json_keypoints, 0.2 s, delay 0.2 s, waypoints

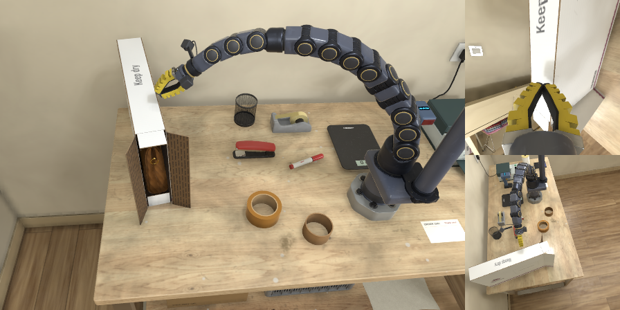R 652 -142 1236, 76 -2 -65, -65 -4 -76, 0. Camera 604 670 1878, -12 -66 -74, -99 11 7
{"arm": {"points": [561.7, -138.8, 1314.8, 659.0, -141.3, 1244.0, 645.9, -142.1, 1228.9]}}

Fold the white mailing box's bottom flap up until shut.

{"arm": {"points": [546.6, -111.1, 1324.0, 630.9, -91.7, 1240.3, 616.5, -96.1, 1227.2]}}
